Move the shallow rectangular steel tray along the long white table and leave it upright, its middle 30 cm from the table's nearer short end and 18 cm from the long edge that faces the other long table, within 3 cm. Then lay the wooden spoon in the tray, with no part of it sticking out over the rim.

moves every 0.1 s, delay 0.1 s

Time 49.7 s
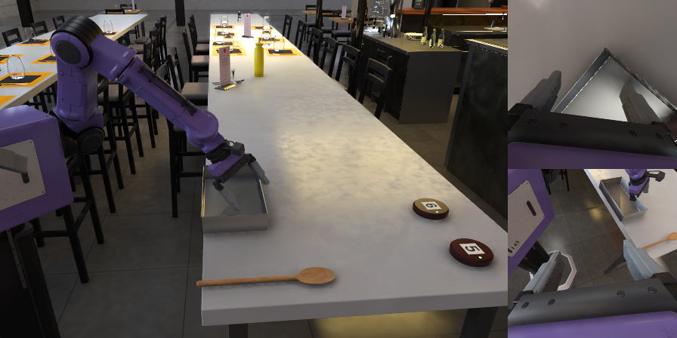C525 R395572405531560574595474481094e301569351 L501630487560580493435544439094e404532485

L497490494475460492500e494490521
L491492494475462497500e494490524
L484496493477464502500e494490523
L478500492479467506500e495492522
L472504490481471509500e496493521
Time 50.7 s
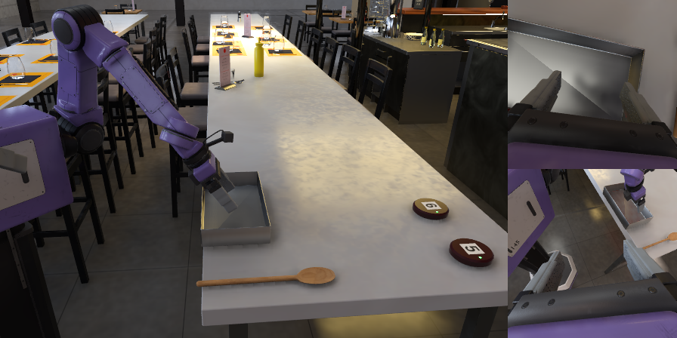C525 R395572405531560574595474481094e301569351 L486629480553585506513499401094e400526500

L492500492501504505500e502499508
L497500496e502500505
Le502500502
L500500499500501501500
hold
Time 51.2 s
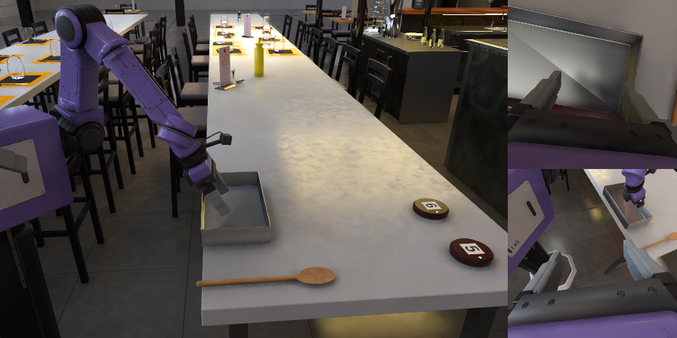C525 R395572405531560574595474481094e301569351 L484629477548588505510500400094e400526503

hold
hold
L502501488500500500460
L503502474500500500460
L505504460500500500466e507508473
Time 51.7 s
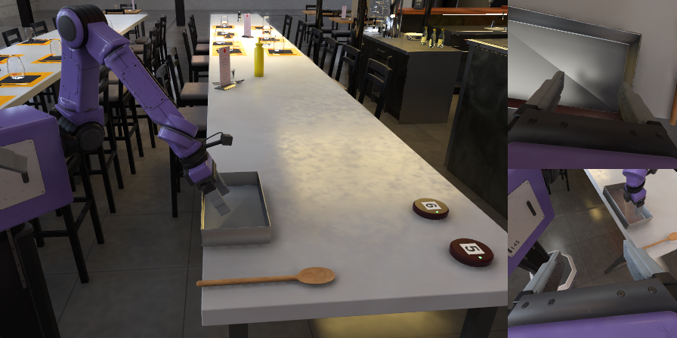C525 R395572405531560574595474481094e301569351 L484629476547588504509500400070e401526503

L507506454
L511514457
L515522466
L518530480
L519533491
